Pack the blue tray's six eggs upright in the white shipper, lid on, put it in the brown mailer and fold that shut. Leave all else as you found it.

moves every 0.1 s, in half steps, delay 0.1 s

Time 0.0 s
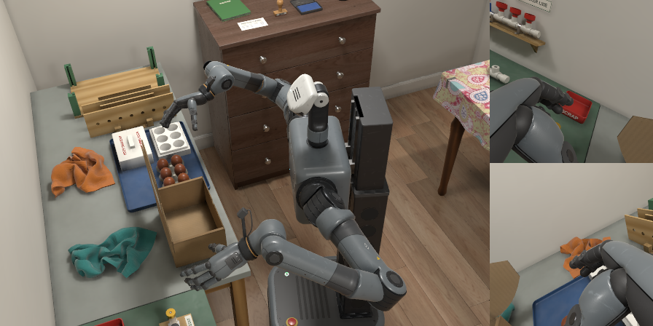C543 R423807640475554420405502531096t517487622i529606624m506607625r482607621e514833718 L449808493430557543553501585096t517513622i529394623m506393625r482393621e572824477

hold
R500498500 L500498500
R500492500e500492500 L500492500e500492500
R500482500e500482500 L500482500e500482500
R500474500e500474500 L500474500e502472501
R500466500e500466500 L500466500e502466501
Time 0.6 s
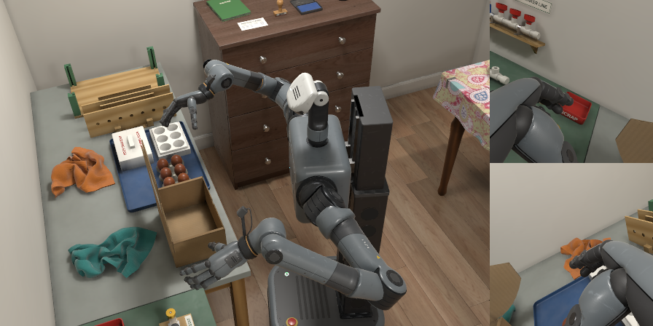C543 R423805640475554420405502531096t517487622i529606624m506607625r482607621e514831718 L449805493430557543553501585096t517513622i529394624m506393625r482393621e572822476

R500460500e500460500 L500460500e500460500
R500454500e499454502 L500454500e498458499
R500448500e496452502 L500448500e495456496
R500452500e497456500 L500452500e497458497
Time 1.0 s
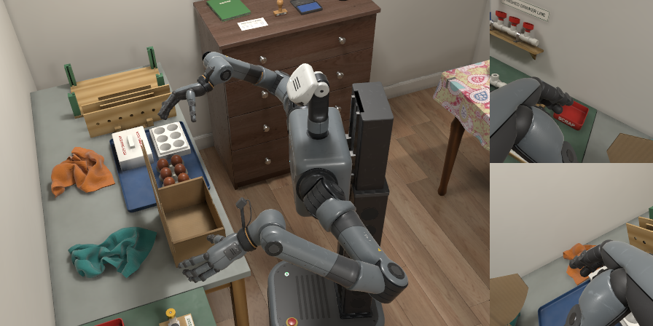C543 R423796640475554420405502531096t517487622i529606624m506607625r482607621e513822718 L449797493430557543553501585096t517513622i529394623m506393625r482393621e572813476

R500458500e500460500 L500458500e500458500
R500460500e503460500 L500460500e502460501
R500458500e500458500 L502456501e500458500
R500460500e500460500 L500458500e502458501
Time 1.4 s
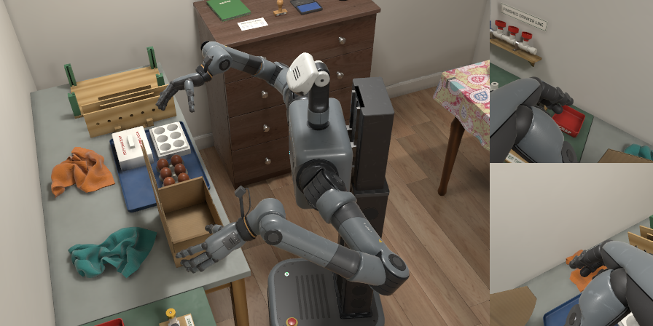C543 R423786640475554420405502531096t517487622i529606624m506607625r482607621e513813718 L449786493430557543553501585096t517513622i529394623m506393625r482393621e571804476

R500460500e502460501 L500460500e502458501
R500458500e500458500 L500458500e500458500
R502458501e500458500 L500460500e500460500
R502460501e500462500 L500462500e502462501
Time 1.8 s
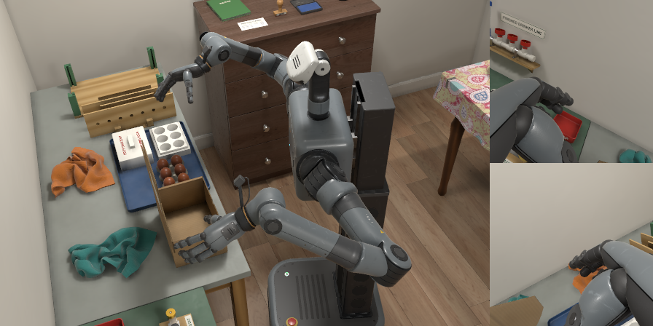C543 R423776640475554420405502531096t517487622i529606624m506607625r482607621e513803718 L449777493430557543553501585096t517513622i529394624m506393625r482393621e571794476

R500460500e500460500 L500460500e500460500
R500460500e500460500 L500460500e500460500
R500462500e500462500 L500462500e500462500
R500464500e500464500 L500464500e502464501
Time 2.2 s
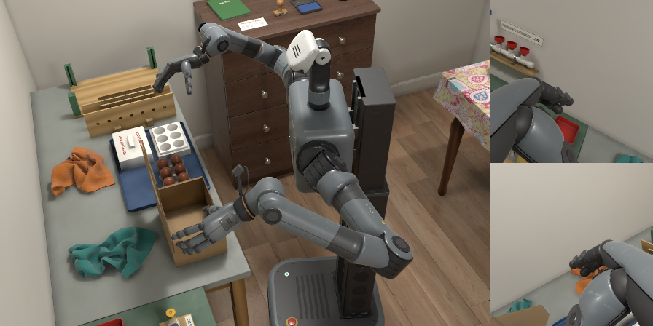C543 R423767641475554420405502531096t517487622i529606624m506607625r482607621e513794718 L449768493430557543553501585096t517513622i529394624m506393625r482393621e571785476

R500460500e500460500 L500460500e500462500
R501458498e500458500 L500458500e500460500
R500458500e500458500 L500458500e500458500
R500460500e500460500 L500460500e502458501
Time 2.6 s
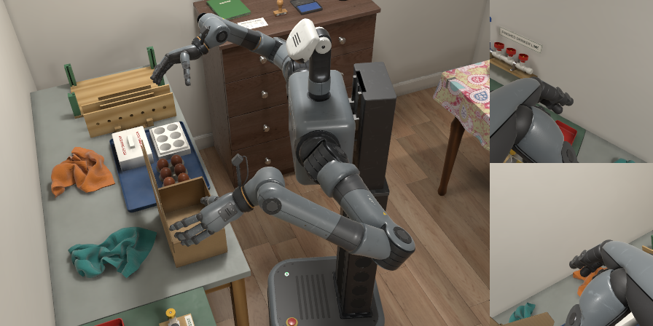C543 R423758640475554420405502531096t517487622i529606624m506607625r482607621e513786718 L449759493430557543553501585096t517513622i529394623m506393625r482393621e571777476

R500460500e500460500 L500458500e500458500
R500462500e500460500 L500460500e502460501
R500458500e500458500 L500460500e500460500
R500458500e500458500 L500460500e500460500
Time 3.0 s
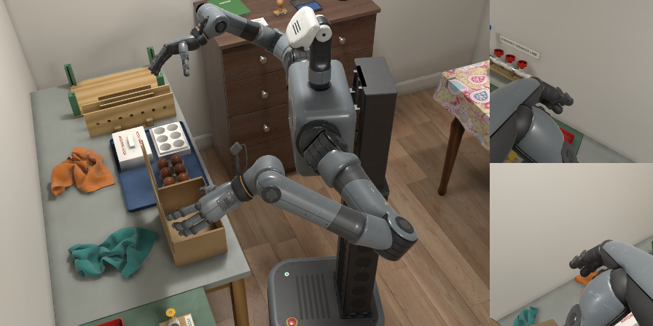C543 R423750640475554420405502531096t517487622i529606624m506607625r482607621e513777718 L449750493430557543553501585096t517513622i529394624m506393625r482393621e571767476

R500460500e500460500 L500458500e500460500
R500462500e500462500 L500460500e502460501
R500466500e503464500 L500466500e503462503
R500472500e506468499 L500474500e506466505
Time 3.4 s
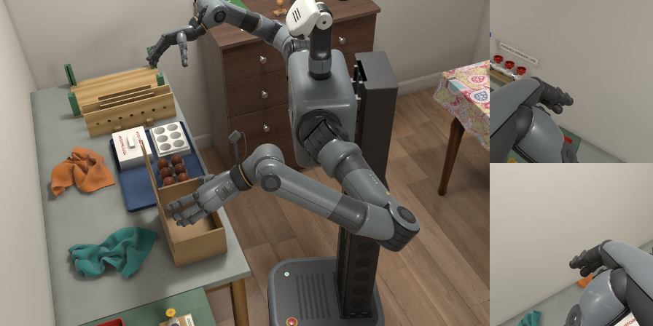C543 R423740640475554420405502531096t517487622i529606624m506607625r482607621e513767718 L449741493430557543553501585096t517513622i529394623m506393625r482393621e571758476

R500480500e504478498 L502480501e504476501
R500490500 L502490501e502488501
hold
R500498500
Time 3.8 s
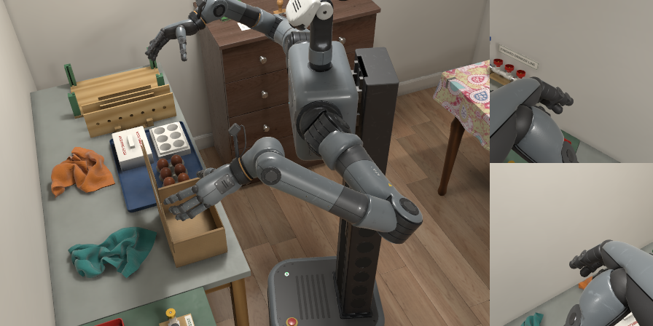C543 R423736640475554420405502531096t517487622i529606624m506607625r482607621e514763718 L449737493430557543553501585096t517513622i529394624m506393625r482393621e572753477

hold
hold
hold
B500500502
L500498500 B500500507
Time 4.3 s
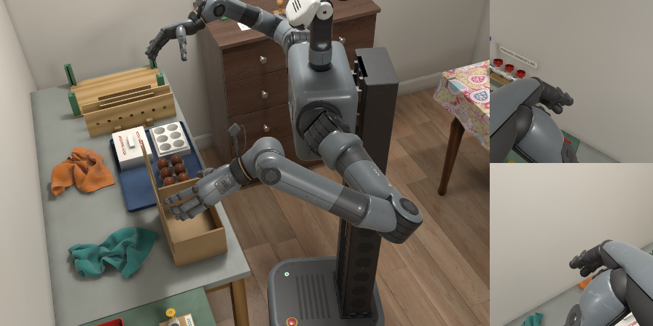C543 R423736640475554420405502531096t517487622i529606624m506607625r482607621e514763718 L449737493430557543553501585096t517513622i529394623m506393625r482393621e572753477

B499500515
B498500523
L503500497 B498500531
R503498497 B498500537
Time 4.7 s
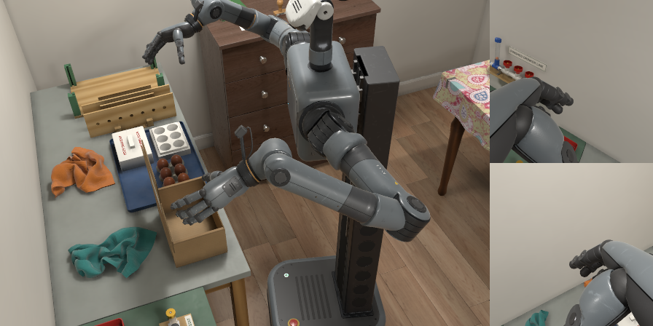C543 R421736634479554419404502527096t517487622i529606624m506607625r482607621e510763716 L454737488428557539548501587096t517513622i529394623m506393625r482393621e577753478

B497500543
R498500499 L501500498 B496500549
B496500555
L503498500 B496500561
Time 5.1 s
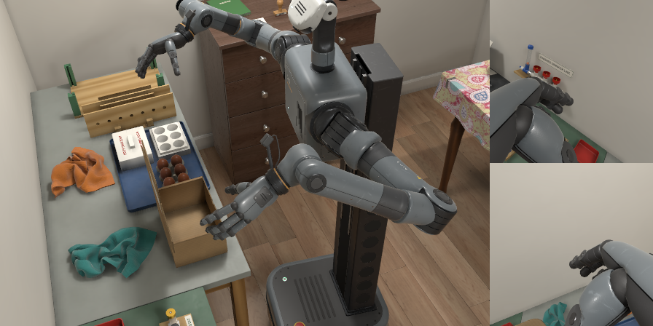C543 R418736616490554416401502513096t517487622i529606624m506607625r482607621e495762710 L472737475423557529536501593096t517513622i529394623m506393625r482393621e593753482

R501498498 B496500565
B495500570
B495500574
B495500577
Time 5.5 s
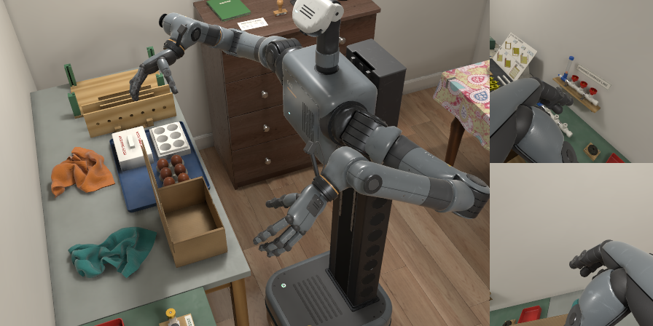C543 R419736588507554416400502492096t517487622i529606624m506607625r482607621e475762697 L500737462419557513516501599096t517513622i529394623m506393625r482393621e617753493

B494500580
R501500498 B494500582
B494500583
L503500500 B494500583
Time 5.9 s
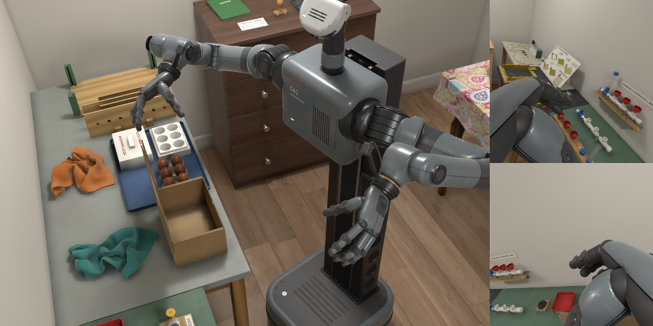C543 R427736557528554421405502468096t517487622i529606623m506607625r482607621e455762677 L536737454418557493491501600096t517513622i529394624m506393625r482393621e642753513

B494500583
B495500583
B495499581
B494499579
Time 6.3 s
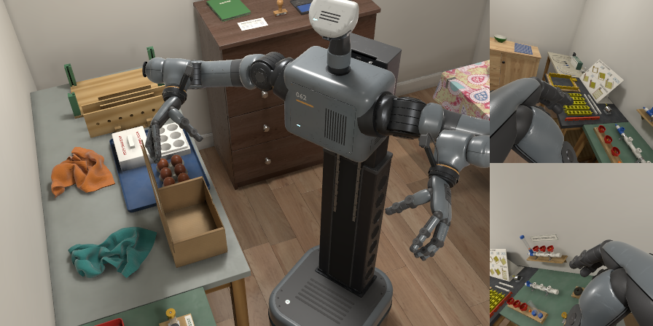C543 R443736528547554430416502446096t517487622i529606624m506607625r482607621e440762651 L575737456423557472467501594096t517513622i529394623m506393625r482393621e662753539

B494500575
L499498502 B495500571
B496500567
R497500500 B496500562
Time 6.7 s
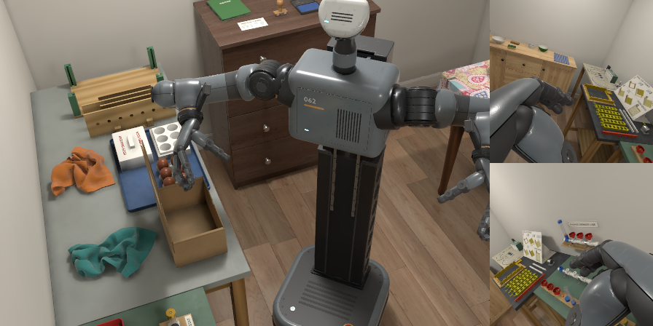C543 R463736506561554442430502428096t517487622i529606624m506607625r482607621e433762625 L608737465431557456447501584096t517513622i529394623m506393625r482393621e674753566

R497500500 B496500557
B496500551
B496500544
R499500502 L499500502 B497500537
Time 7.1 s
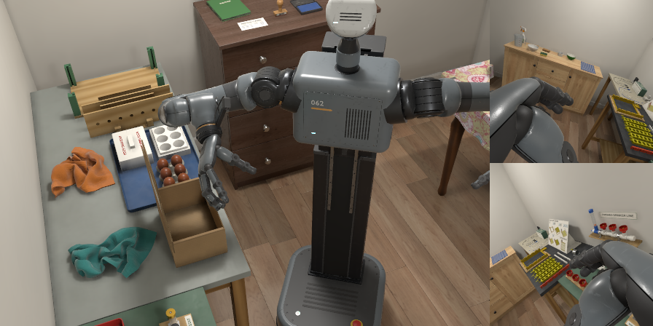C543 R481736493570554454444502417096t517487622i529606624m506607625r482607621e431762603 L630737477439557445433501574096t517513622i529394623m506393625r482393621e679753589

L497500500 B498500531
R497500500 B499500523
L497500497 B499500516
R497500500 L497500497 B499500508
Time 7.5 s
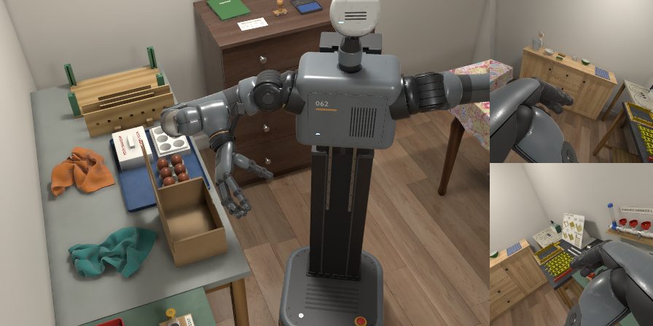C543 R491736487574554460451502413096t517487622i529606624m506607625r482607621e432762592 L641737485445557439427501568096t517513622i529394623m506393625r482393621e680753602

B496500503
B487500499
B472500499
B458500500
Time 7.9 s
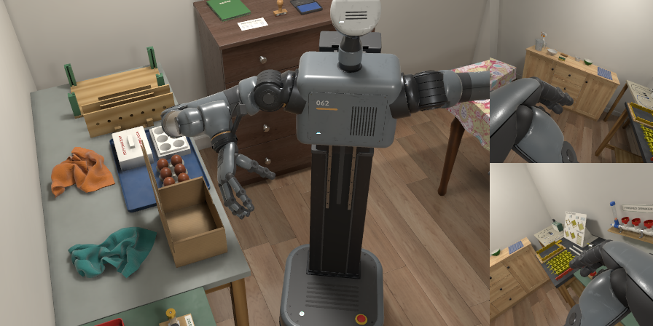C543 R492737489574554461452503412096t517487622i529606623m506607625r482607621e433762593 L642737487445558439426500567096t517513622i529394623m506393625r482393621e680753606

B449500502
B445500502
B446500502
B453500502
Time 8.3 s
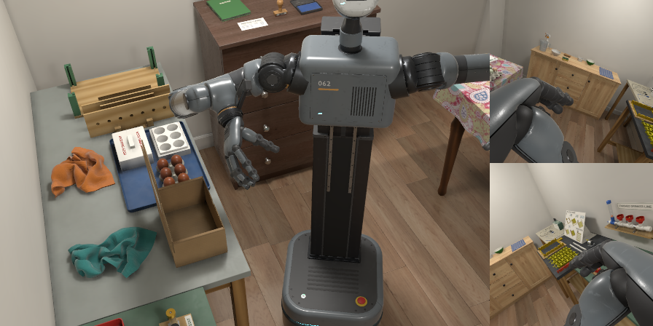C543 R496735514574554460452502412096t517487622i529606623m506607625r482607621e436762613 L646736512445557439426501567096t517513622i529394623m506393625r482393621e684753627

B464500501
B478500501
B492500499
B500500494
